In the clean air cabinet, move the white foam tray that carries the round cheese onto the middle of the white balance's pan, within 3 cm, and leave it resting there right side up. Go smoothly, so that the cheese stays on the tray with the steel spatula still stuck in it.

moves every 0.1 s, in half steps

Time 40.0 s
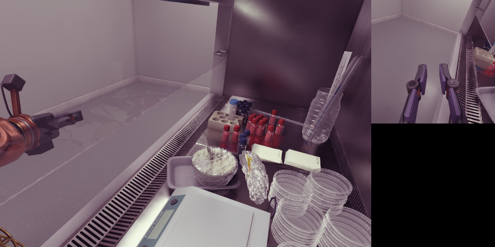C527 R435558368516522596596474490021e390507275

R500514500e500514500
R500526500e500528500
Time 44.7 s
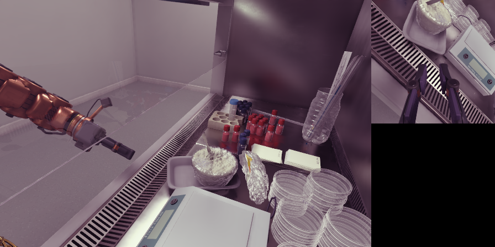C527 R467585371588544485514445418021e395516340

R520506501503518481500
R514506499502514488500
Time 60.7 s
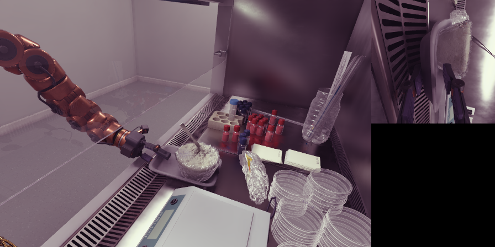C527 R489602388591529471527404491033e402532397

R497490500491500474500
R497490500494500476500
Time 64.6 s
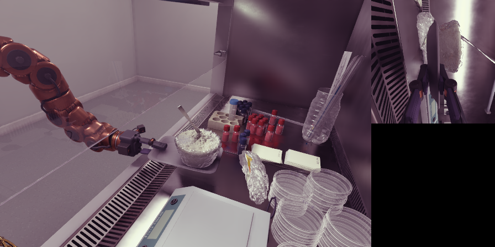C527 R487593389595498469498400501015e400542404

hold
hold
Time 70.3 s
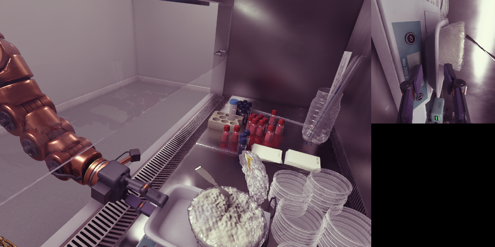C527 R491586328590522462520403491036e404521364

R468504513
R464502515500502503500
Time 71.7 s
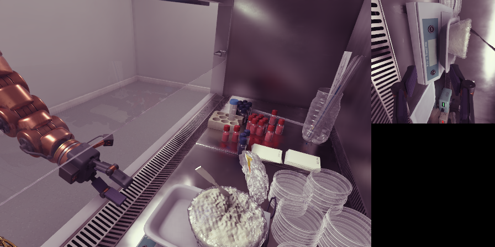C527 R471585337585536462533407485055e385513371

hold
hold
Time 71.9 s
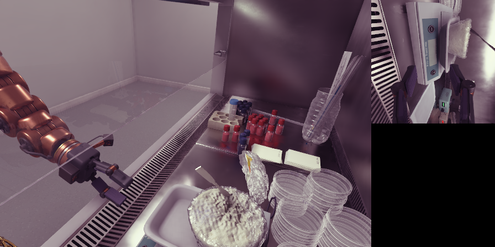C527 R471585337585536462533407485055e385513371

hold
hold
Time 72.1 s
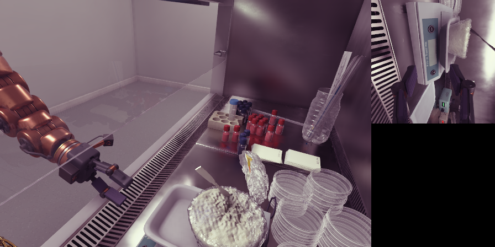C527 R471585337585536462533407485055e385513371

done
